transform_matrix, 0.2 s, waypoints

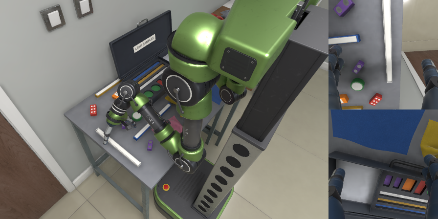R 366 -368 950, -1 0 -100, -34 94 0, 126, tips 0 -75 146, 12 74 147, -12 74 147. L 346 291 940, 0 0 -100, 18 98 0, 126, tips 0 75 145, 12 -74 147, -12 -74 147. Base. Camera -104 614 1761, 36 -52 -77, -78 -62 5
right matrix: -0.939 -0.343 -0.008 0.366 -0.343 0.939 0.002 -0.368 0.007 0.005 -1.000 0.950; gripper: 0.126; thumb: 0.000 -0.075 0.146; index: 0.012 0.074 0.147; middle: -0.012 0.074 0.147
left matrix: -0.984 0.175 -0.004 0.346 0.175 0.984 0.001 0.291 0.004 0.000 -1.000 0.940; gripper: 0.126; thumb: 0.000 0.075 0.145; index: 0.012 -0.074 0.147; middle: -0.012 -0.074 0.147
base: 0.000 0.000 0.000

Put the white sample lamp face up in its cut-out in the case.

right matrix: -0.939 -0.343 -0.006 0.363 -0.343 0.939 0.003 -0.369 0.005 0.004 -1.000 0.951
left matrix: -0.984 0.175 -0.002 0.343 0.175 0.984 0.001 0.290 0.002 0.001 -1.000 0.941
base: 0.019 0.000 0.000
